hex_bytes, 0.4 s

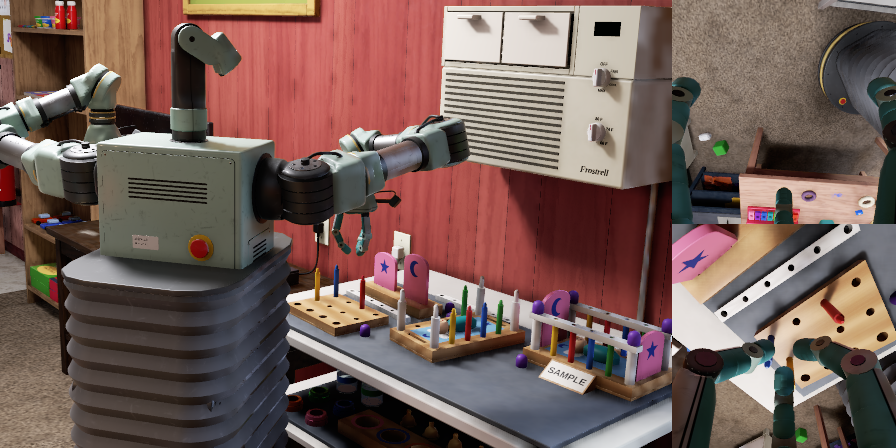R 59 510 1953, 0 100 -1, -50 0 -86, 20, tips 0 -18 146, 16 9 146, -15 9 147. L -531 381 1969, 0 100 0, 97 0 -26, 142, tips 0 82 147, 71 -41 147, -71 -41 147. Base. Camera 669, 1 23 97, 100 -2 0

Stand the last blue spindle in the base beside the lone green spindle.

6C4812A10800800800DC48008008008008008008008008008047FF802800800800000800800800800800800800800800800800800
